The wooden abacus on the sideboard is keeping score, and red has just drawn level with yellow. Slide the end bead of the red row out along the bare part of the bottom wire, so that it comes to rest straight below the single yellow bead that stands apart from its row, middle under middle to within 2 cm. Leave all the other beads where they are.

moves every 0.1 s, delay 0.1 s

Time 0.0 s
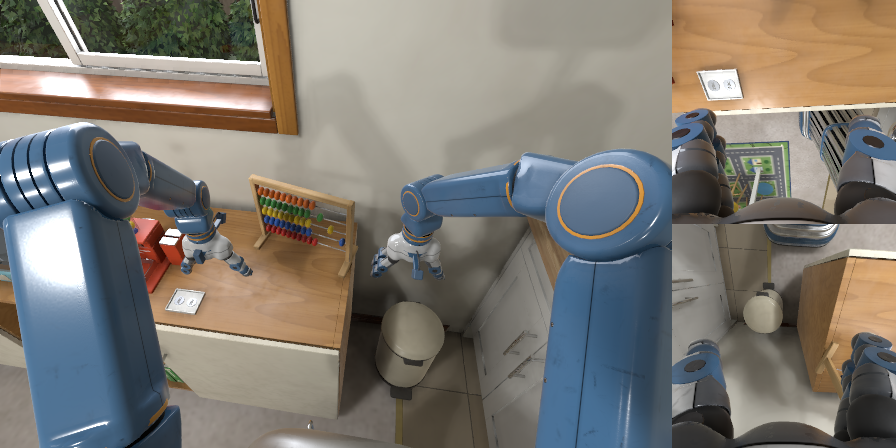C547 R541652359500600500401500514115t500428616i515570617m485570617e566552302 L429660366500600500599500486115t500572616i515429617m485429617e436551312

hold
L503501502503500500500
L506504506507499499500
L511508511511498499500
R500499499 L515511516515498499500
L518512519518498499500
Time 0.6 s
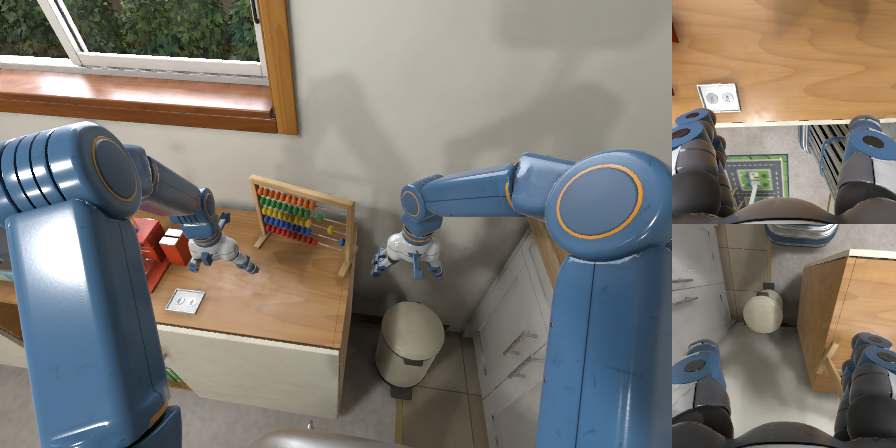C547 R541652359500600500401500514115t500428616i515570617m485570617e566552302 L433663370501599513599501488115t500572616i515429617m485429617e437551312

L519513519518498498500
L519514518518498498500
L518514519519498499500
L518515519519498499500
L518515519519498498500
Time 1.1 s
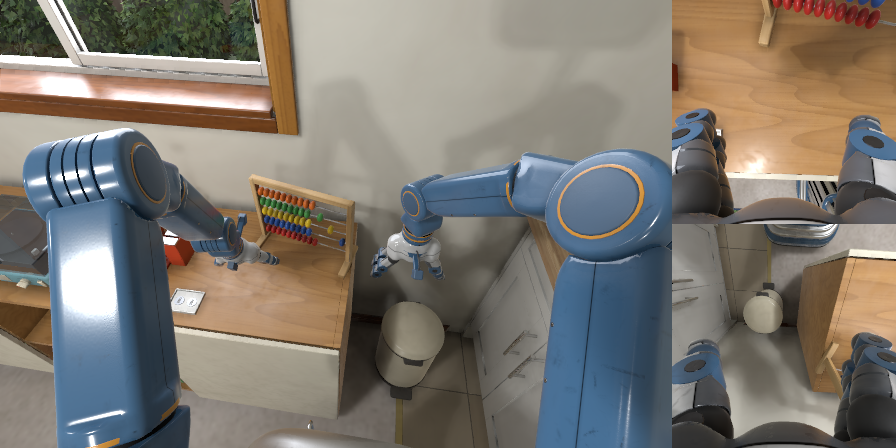C547 R541652359500600500401500514115t500428616i515570617m485570617e566552302 L443671381502589546600502492115t500572616i515429617m485429617e442555316

L518516519519498498500
L517516520519497498500
L517516520518498499500
L515516519518498499500e515532516
L512514515515498499500
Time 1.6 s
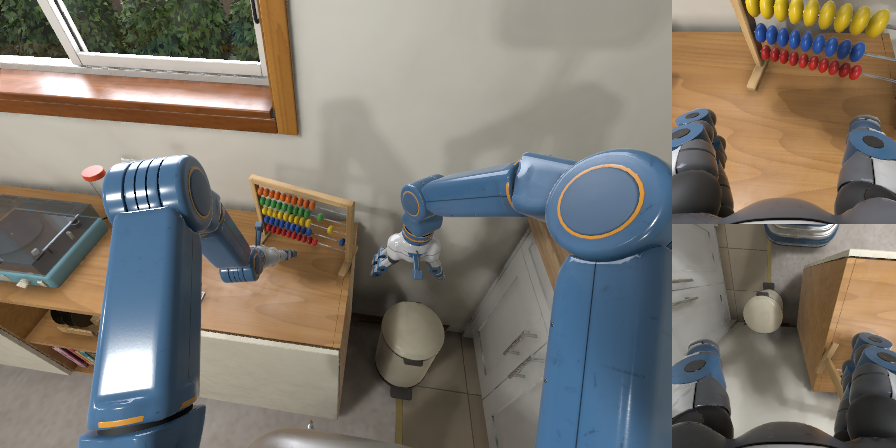C547 R541652359500600500401500514115t500428616i515570617m485570617e566552302 L452679391502570571600501497115t500572616i515429617m485429617e448568325

L508510511510499499500
L504506506506499499500
L501502502
L500500500
hold
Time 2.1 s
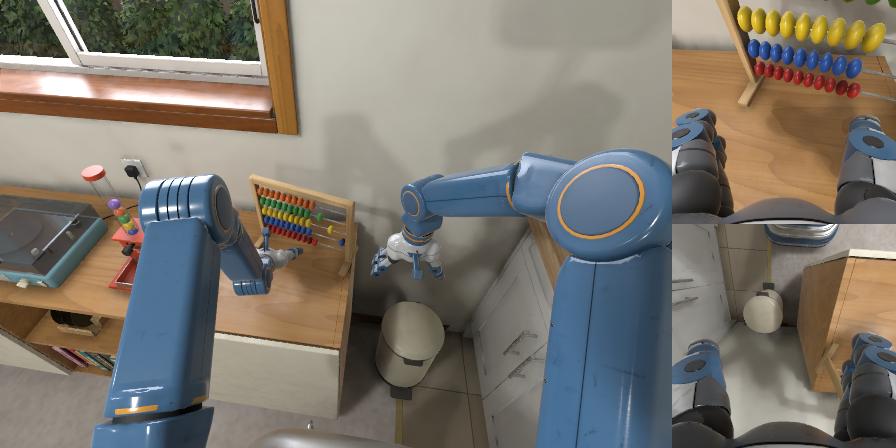C547 R541652359500600500401500514115t500428616i515570617m485570617e566552302 L455684396501558582600500499115t500572616i515429617m485429617e452578329

hold
L502503504
L505507512
L508512519
L510516523
L510516524
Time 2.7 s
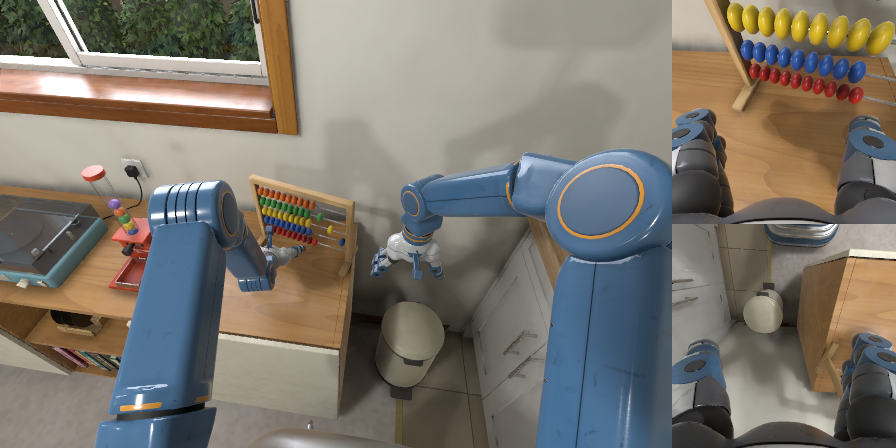C547 R541652359500600500401500514115t500428616i515570617m485570617e566552302 L457687401501558582600500499115t500572616i515429617m485429617e453583331

L509514522
L507511517
L505507511
L504504505
L505501500
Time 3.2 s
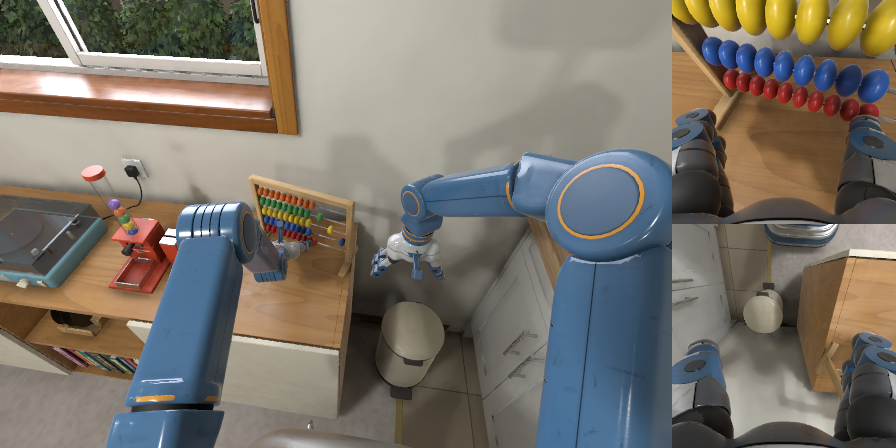C547 R541652359500600500401500514115t500428616i515570617m485570617e566552302 L462694412501558582600500499115t500572616i515429617m485429617e457594332

L509500497
L513500496
L515500495
L516500494t500499501e517499500
L517500494
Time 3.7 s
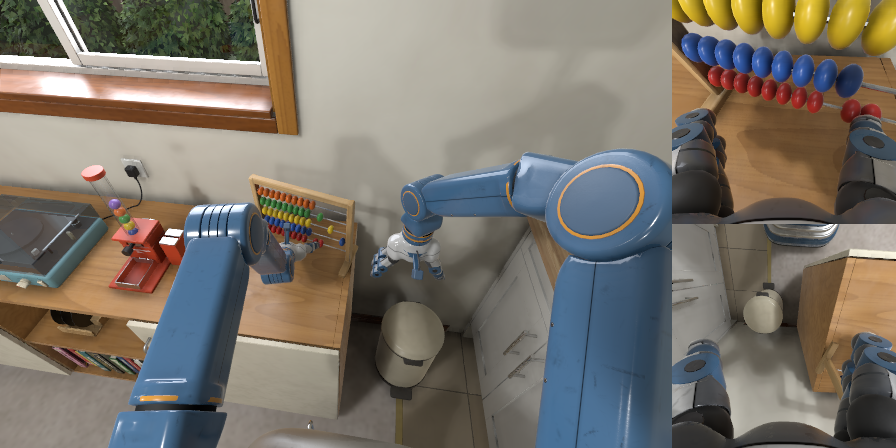C547 R541652359500600500401500514115t500428616i515570617m485570617e566552302 L467695410502558582600499499115t500573615i515429617m485429617e460594333

L516500494
L513500496
L509500497
L505500498t500499501
hold
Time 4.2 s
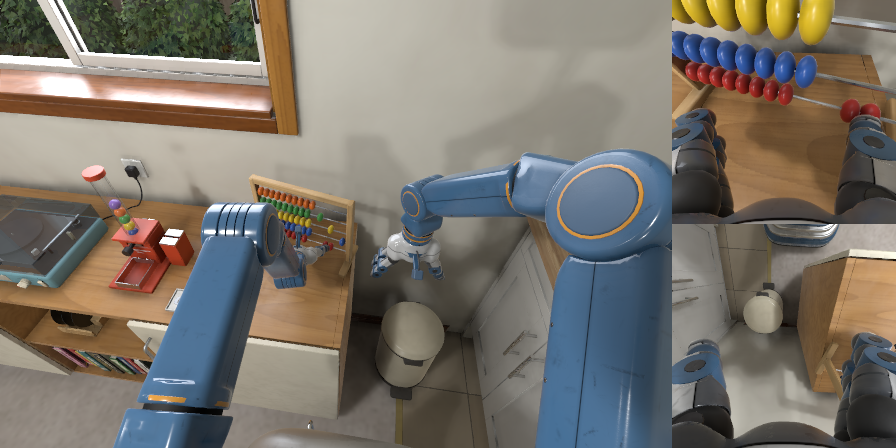C547 R541652359500600500401500514115t500428616i515570617m485570617e566552302 L475695408502557582600499498115t500572616i515429617m485429617e466593332

hold
L499500499
L497496495
L495490488
L492482478
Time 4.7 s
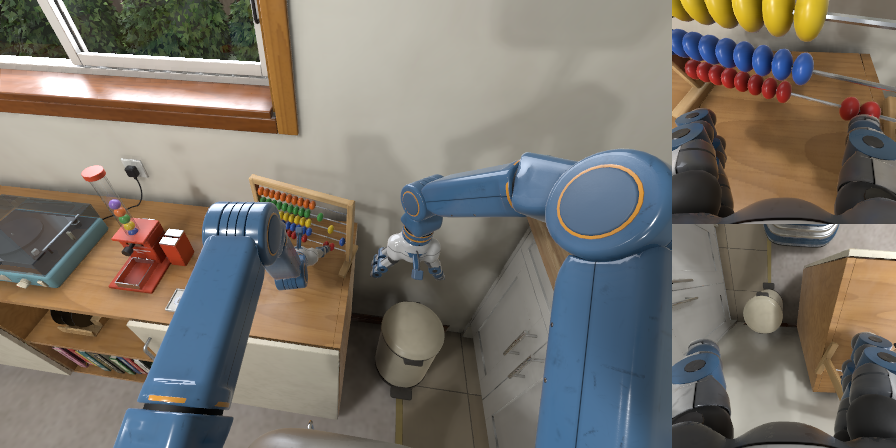C547 R541652359500600500401500514115t500428616i515570617m485570617e566552302 L475695407501558582600499499115t500571616i515429617m485429617e466592332

L489475471t500501500
L487469469e492462491
L487466469
L489465471
L489466474
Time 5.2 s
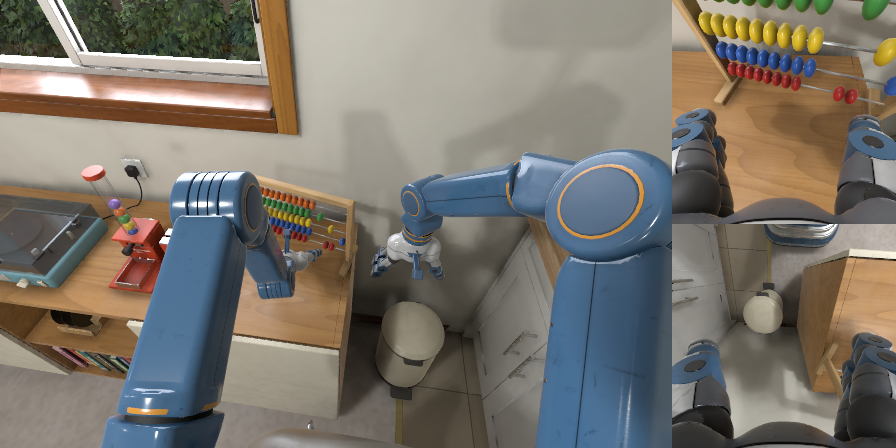C547 R541652359500600500401500514115t500428616i515570617m485570617e566552302 L469680391501558582600500499115t500572616i515429617m485429617e462574328

L492472481
L495480488
L498490494
L499497498
hold
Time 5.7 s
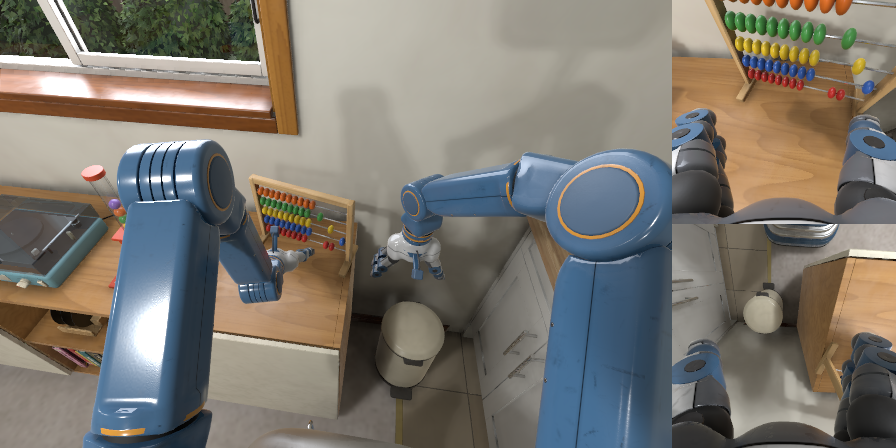C547 R541652359500600500401500514115t500428616i515570617m485570617e566552302 L465667382501557582600500499115t500572616i515429617m485429617e457560322

hold
L500504503
L501509507
L502515513
L502519517
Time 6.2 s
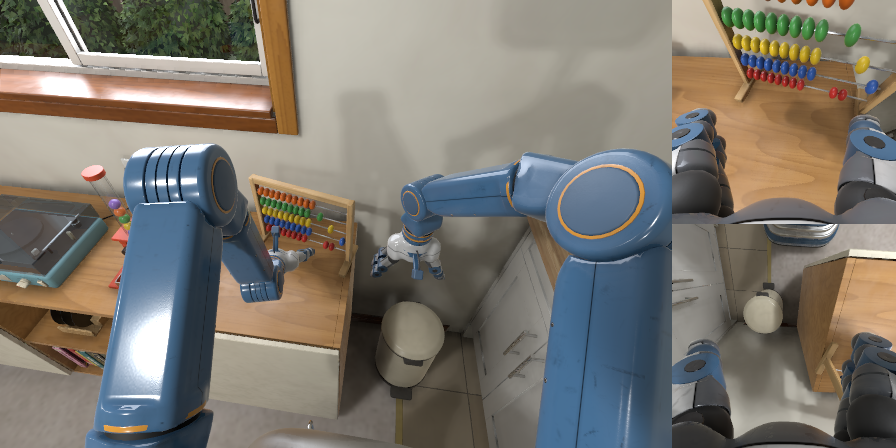C547 R541652359500600500401500514115t500428616i515570617m485570617e566552302 L465670385501558582600500499115t500572616i515429617m485429617e458562323

L503522519
L504524520e508527511
L504523521e509527510
L505522521
L504521520
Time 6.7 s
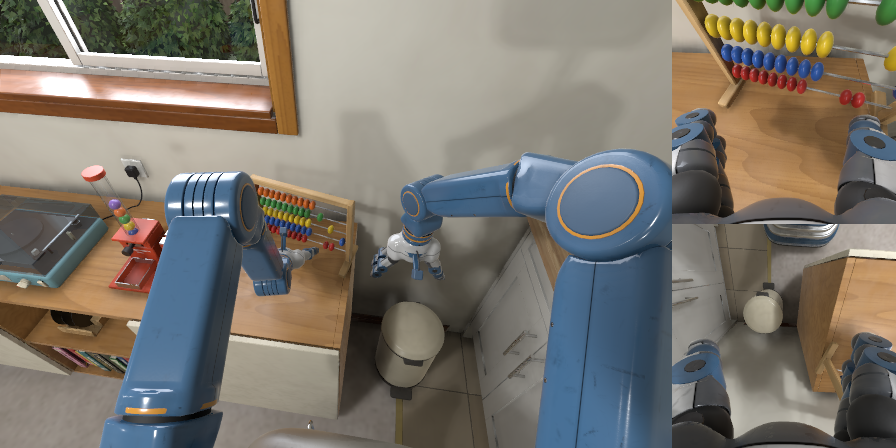C547 R541652359500600500401500514115t500428616i515570617m485570617e566552302 L467682395501558582600500499115t500572616i515429617m485429617e461576329

L505519519
L505516517
L505513516
L505510513
L505508511
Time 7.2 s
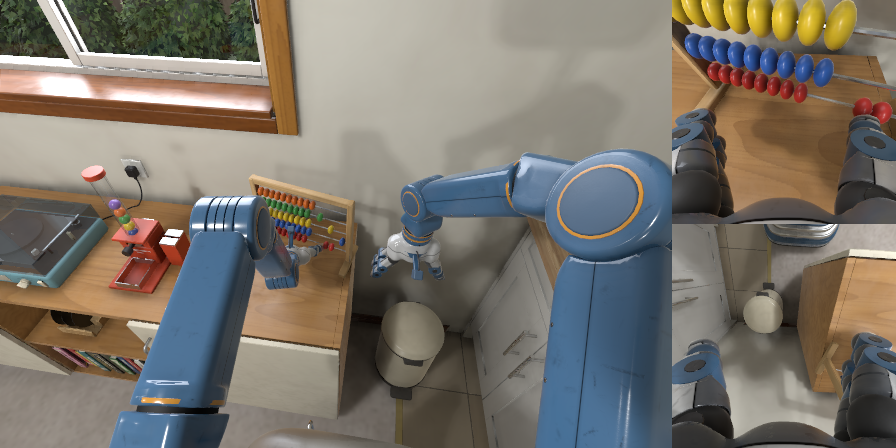C547 R541652359500600500401500514115t500428616i515570617m485570617e566552302 L470693406501558582600500499115t500572616i515429617m485429617e463589332

L503505507
L501503504
L498501503
L495500504
L490500505
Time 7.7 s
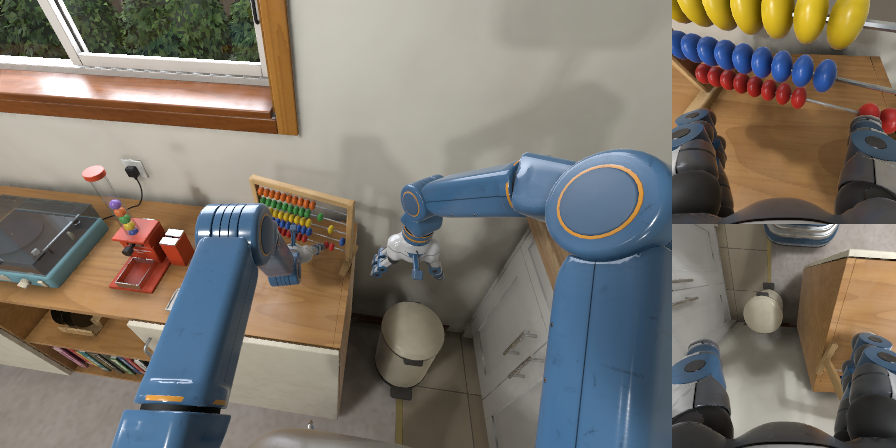C547 R541652359500600500401500514115t500428616i515570617m485570617e566552302 L471695409502558582600499499115t500573615i515429617m485429617e463594333

L486500506
L484500507t500498501
L483500507
L484500507
L485500507
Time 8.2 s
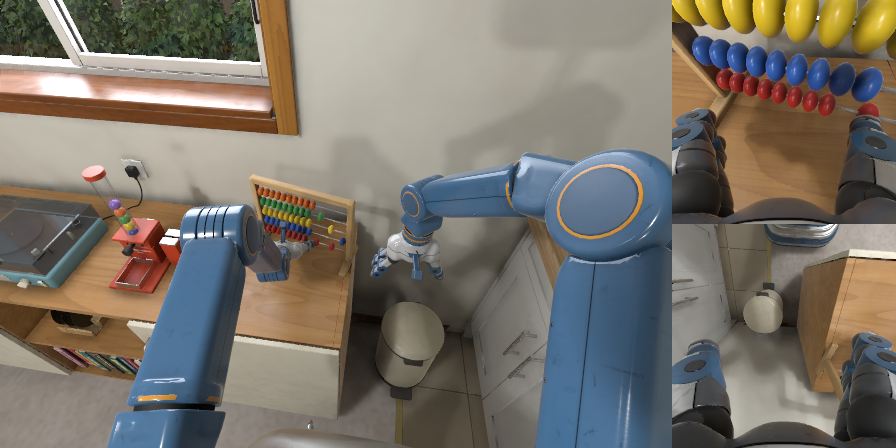C547 R541652359500600500401500514115t500428616i515570617m485570617e566552302 L463695412502558582600499498115t500572615i515429617m485429617e458595333

L489500506
L493500504
hold
L499501501t500498501
hold
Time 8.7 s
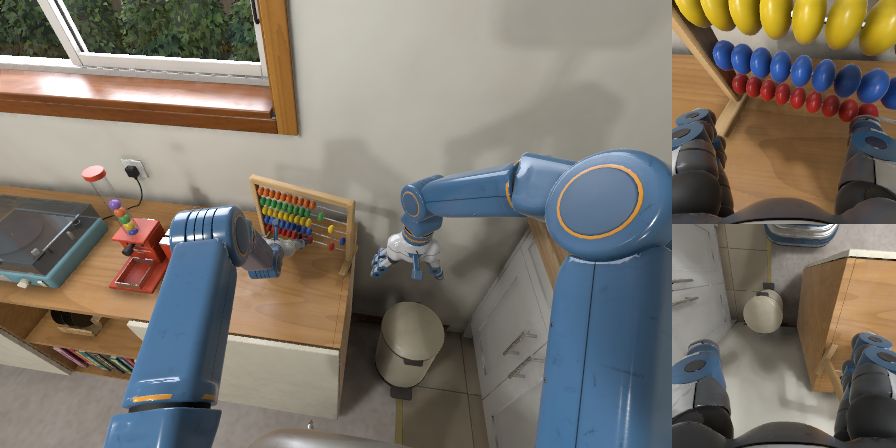C547 R541652359500600500401500514115t500428616i515570617m485570617e566552302 L458695415502557582600499498115t500572615i515429617m485429617e453596333

hold
L498496495e504494500
L495490488e502485499
L491481479t500500501e496472496
L488474471t500501500
L487470468
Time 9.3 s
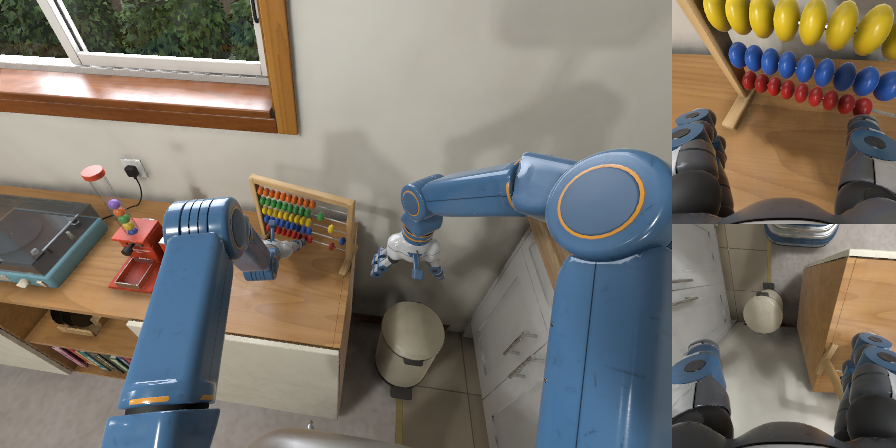C547 R541652359500600500401500514115t500428616i515570617m485570617e566552301 L455690409501558582600499499115t500571616i515429617m485429617e453589331

L488467468
L489465471
L490465474
L493472480
L495481487
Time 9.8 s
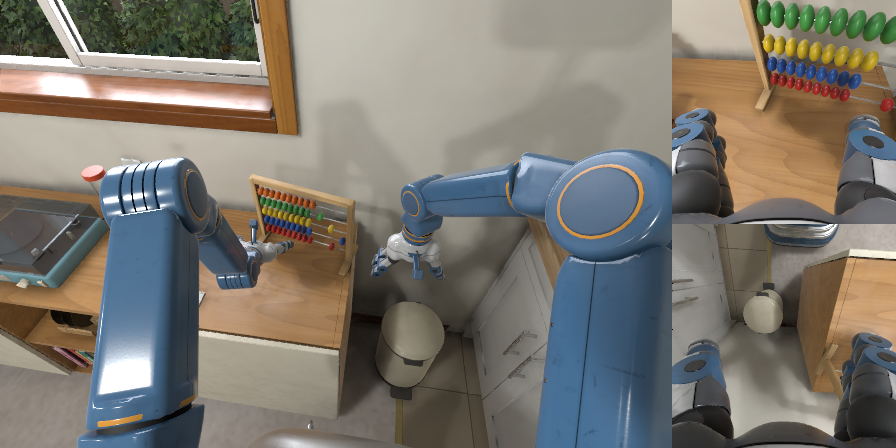C547 R541652359500600500401500514115t500428616i515570617m485570617e566552302 L449672393501557582600500499115t500571616i515429617m485429617e446567324

L497490494e501490495
Le503497499
hold
hold
hold
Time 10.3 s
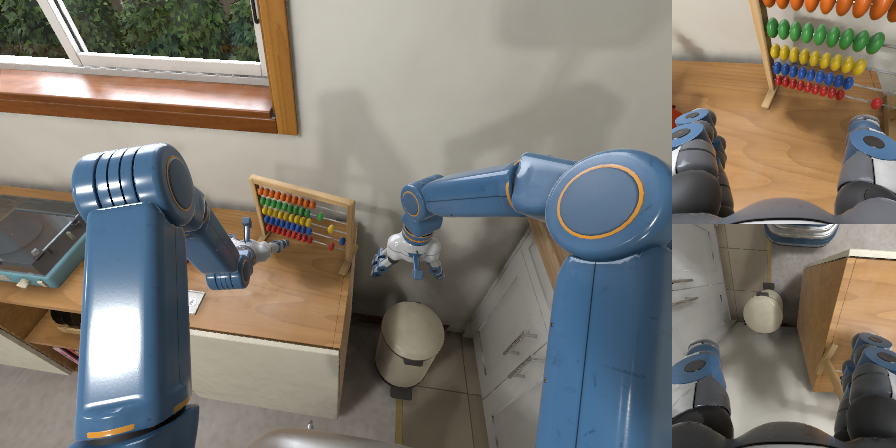C547 R541652359500600500401500514115t500428616i515570617m485570617e566552302 L448667389501558582600500499115t500572616i515429617m485429617e445562321

hold
hold
hold
hold
hold
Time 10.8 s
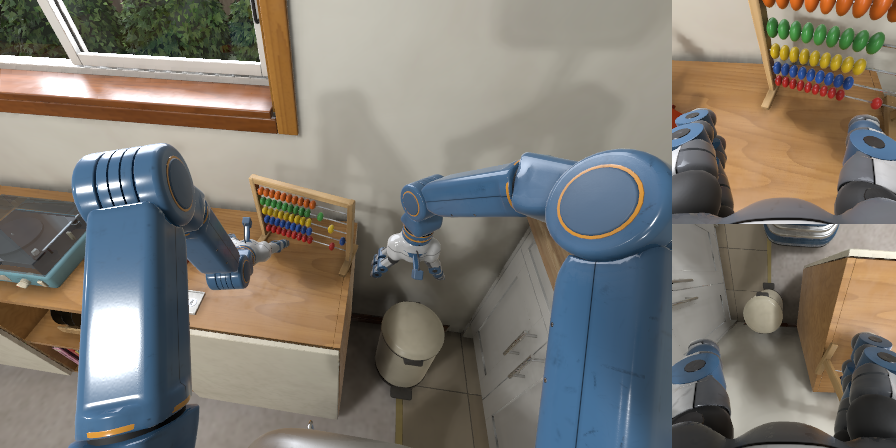C547 R541652359500600500401500514115t500428616i515570617m485570617e566552302 L448667389501558582600500499115t500572616i515429617m485429617e445562322

hold
hold
hold
hold
hold
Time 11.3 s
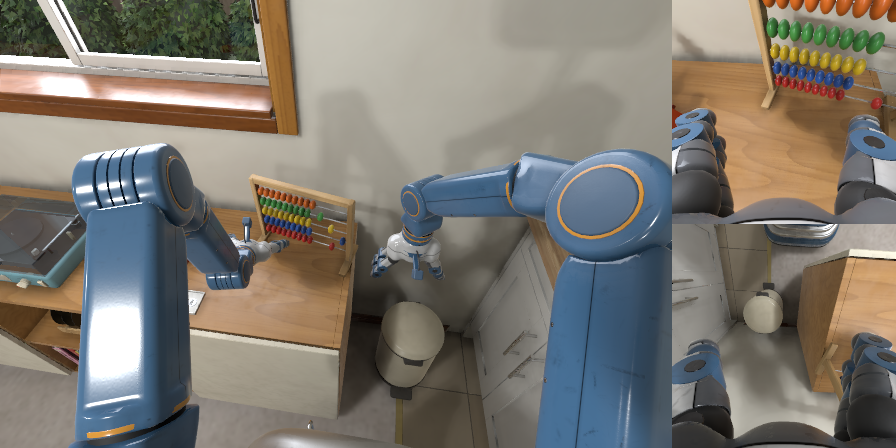C547 R541652359500600500401500514115t500428616i515570617m485570617e566552302 L448667389501558582600500499115t500572616i515429617m485429617e445562322

done
